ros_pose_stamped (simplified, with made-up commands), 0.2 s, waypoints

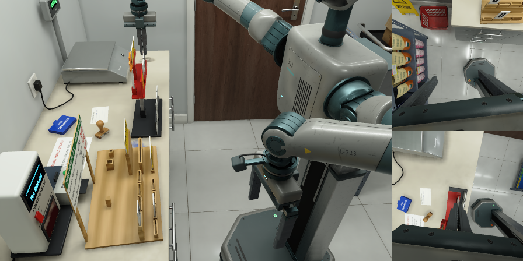R 531 -572 287, 0 0 -100, -98 20 0, 3. L 385 352 285, 0 0 -100, 0 -100 0, 128. Base. Camera 674 746 937, -21 -73 -64, -96 27 1
right_pose: {position: {x: 0.5311, y: -0.5721, z: 0.2868}, orientation: {x: -0.631, y: 0.776, z: 0.002, w: 0.001}}
right_gripper: {position: 0.0029}
left_pose: {position: {x: 0.3850, y: 0.3522, z: 0.2850}, orientation: {x: 1.000, y: 0.001, z: -0.001, w: 0.000}}
left_gripper: {position: 0.1280}
base: {forward: 0.0000, left: 0.0000, turn_left: 0.000}

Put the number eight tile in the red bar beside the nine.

right_gripper: {position: 0.0259}
left_pose: {position: {x: 0.3850, y: 0.3524, z: 0.2849}, orientation: {x: 1.000, y: 0.001, z: 0.000, w: 0.001}}
base: {forward: 0.0000, left: 0.0001, turn_left: 0.000}
